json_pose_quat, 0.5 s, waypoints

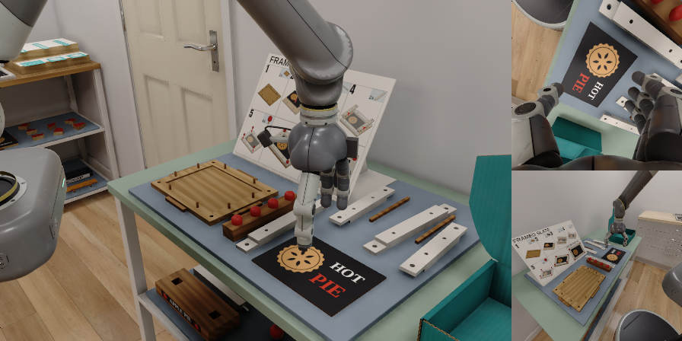R 577 7 125, 0 0 -100, 61 80 0, 117, tips 0 -72 176, 30 69 178, 0 69 178, -30 69 178. Base. Camera 298 -665 563, 22 87 -43, 96 -27 -4
{"arm": {"position": [0.577, 0.007, 0.125], "rotation": [0.001, -0.320, -0.947, 0.000], "gripper": 0.117, "thumb": [0.000, -0.072, 0.176], "index": [0.030, 0.069, 0.178], "middle": [0.000, 0.069, 0.178], "ring": [-0.030, 0.069, 0.178]}, "base": [0.000, 0.000, 0.000]}

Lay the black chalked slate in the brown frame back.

{"arm": {"position": [0.580, 0.001, 0.065], "rotation": [-0.006, -0.541, -0.841, 0.000], "gripper": 0.118, "thumb": [0.000, -0.072, 0.177], "index": [0.030, 0.070, 0.178], "middle": [0.000, 0.070, 0.178], "ring": [-0.030, 0.070, 0.178]}}
